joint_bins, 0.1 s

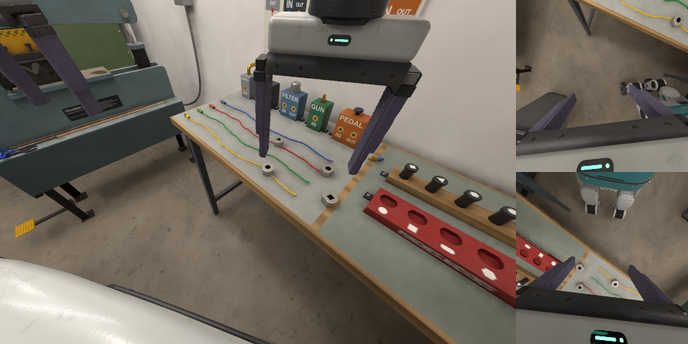R joints 123 11 -89 89 -57 97 -100, 372 9 253, 0 0 -100, 0 100 0, 128. L joints -1 124 15 89 124 -102 7, 363 475 282, 0 0 -100, 0 -100 0, 128. Torso joints 368. Base. Head 16 46. Camera 147 23 438, 66 19 -72, 28 -96 0

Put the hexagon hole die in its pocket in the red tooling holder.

127 127 128 126 128 128 127 255 125 129 129 126 129 129 127 255 128 132 128 128 128 128
